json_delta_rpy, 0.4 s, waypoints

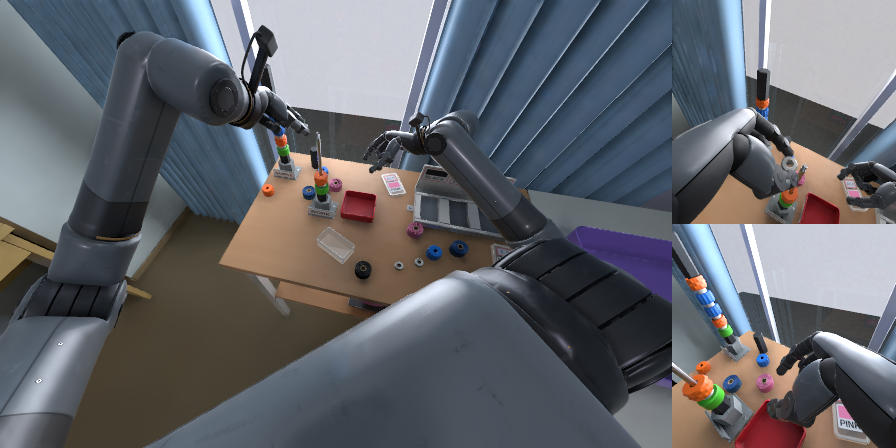R 506 -349 152, 14 67 -73, 93 -33 -13, 21, tips 17 21 124, 26 72 125, 6 44 74, -13 40 66. L 531 -163 306, -8 -68 -73, -99 -2 13, 8, tips 17 -28 124, 25 -61 125, 6 -44 69, -13 -41 61. Base. Head -27 56. Camera 113 -33 579, 50 -26 -83, -46 -89 0

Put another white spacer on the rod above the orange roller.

{"right": {"position": {"x": 0.0, "y": 0.1, "z": 0.0}, "grip": 0.22, "thumb": {"thumb_x": 0.1, "thumb_y": -0.1, "thumb_z": 0.0}, "index": {"index_x": 0.3, "index_y": -0.8, "index_z": 0.0}, "middle": {"middle_x": 0.0, "middle_y": 0.0, "middle_z": -0.2}, "ring": {"ring_x": -0.1, "ring_y": -0.2, "ring_z": -0.4}}, "left": {"position": {"x": 2.0, "y": -28.3, "z": -2.9}, "rotation": {"roll": 0.4, "pitch": 0.8, "yaw": -0.1}, "grip": 0.00, "thumb": {"thumb_x": 1.1, "thumb_y": -4.3, "thumb_z": -0.7}, "index": {"index_x": -0.1, "index_y": 4.0, "index_z": -1.0}, "middle": {"middle_x": 0.0, "middle_y": 0.0, "middle_z": 0.6}, "ring": {"ring_x": 0.1, "ring_y": 0.0, "ring_z": -0.1}}, "head": {"pan": 0.2, "tilt": 0.0}}
